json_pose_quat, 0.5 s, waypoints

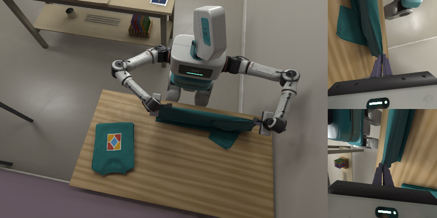R 355 -195 219, -41 -1 -91, 91 0 -41, 4. L 352 431 219, -41 -1 -91, -91 -1 41, 5. Base. Camera 858 -58 1384, -38 -7 -92, -19 98 0
{"right": {"position": [0.355, -0.195, 0.219], "rotation": [0.148, -0.689, -0.693, 0.151], "gripper": 0.004}, "left": {"position": [0.352, 0.431, 0.219], "rotation": [0.148, 0.696, -0.687, -0.145], "gripper": 0.005}, "base": [0.000, 0.000, 0.000]}

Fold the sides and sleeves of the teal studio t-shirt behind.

{"right": {"position": [0.387, -0.194, 0.188], "rotation": [0.147, -0.689, -0.693, 0.150], "gripper": 0.000}, "left": {"position": [0.383, 0.432, 0.187], "rotation": [0.147, 0.696, -0.687, -0.145], "gripper": 0.000}}
